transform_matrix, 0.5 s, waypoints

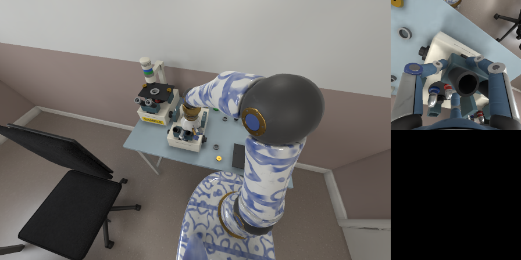R 363 262 141, 0 8 -100, 6 99 8, 45, tips 0 -26 144, 28 14 145, -31 17 145. Base. Camera 10 164 716, 55 11 -83, 19 -98 0
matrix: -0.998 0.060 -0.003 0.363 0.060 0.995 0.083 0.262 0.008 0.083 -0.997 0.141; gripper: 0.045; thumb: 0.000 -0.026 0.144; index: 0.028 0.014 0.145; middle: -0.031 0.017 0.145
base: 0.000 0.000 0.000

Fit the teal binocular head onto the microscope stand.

matrix: -0.998 0.059 0.002 0.363 0.059 0.995 0.085 0.263 0.003 0.085 -0.996 0.135; gripper: 0.030; thumb: 0.001 -0.010 0.137; index: -0.009 -0.003 0.122; middle: 0.004 0.000 0.126
